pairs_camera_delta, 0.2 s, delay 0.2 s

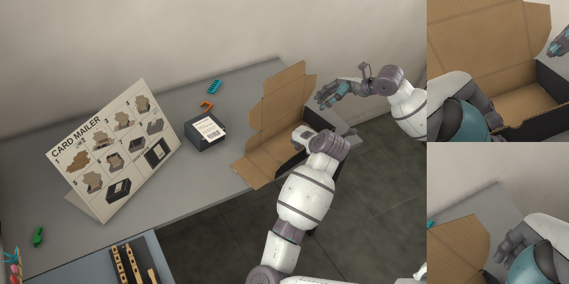R 418 -157 1424, -75 55 36, 6 -48 87, 60, tips 21 16 153, 30 96 155, 6 96 155. L 337 26 1341, 21 45 87, 61 64 -47, 0, tips 21 -48 153, 29 -65 155, 6 -66 154. Base. Camera 1081, 0 -66 -75

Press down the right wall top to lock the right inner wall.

R: position x=+2 y=+8 z=-21 rotation rx=+13.9 ry=+8.9 rz=-12.5 grip=-7 thumb thumb_x=+0 thumb_y=+5 thumb_z=+0 index index_x=+0 index_y=-4 index_z=+0 middle middle_x=+0 middle_y=-2 middle_z=-1 | L: position x=+0 y=+0 z=+0 thumb thumb_x=+4 thumb_y=-31 thumb_z=-13 index index_x=-1 index_y=+22 index_z=-10 middle middle_x=+1 middle_y=+9 middle_z=-5
